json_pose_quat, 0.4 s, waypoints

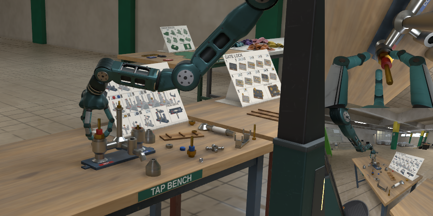R 530 303 973, 0 -1 -100, -100 0 0, 51, tips 0 -31 152, 32 19 153, -28 16 152. Base. Camera -799 1283 1465, 69 -68 -24, -70 -72 1
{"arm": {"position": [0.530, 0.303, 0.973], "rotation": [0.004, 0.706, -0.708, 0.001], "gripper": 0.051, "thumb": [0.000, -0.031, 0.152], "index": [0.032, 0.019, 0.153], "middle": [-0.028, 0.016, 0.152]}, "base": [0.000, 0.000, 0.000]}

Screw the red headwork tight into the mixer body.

{"arm": {"position": [0.518, 0.291, 0.974], "rotation": [0.002, 0.705, -0.709, -0.005], "gripper": 0.046, "index": [0.028, 0.016, 0.152]}, "base": [0.000, 0.000, 0.001]}
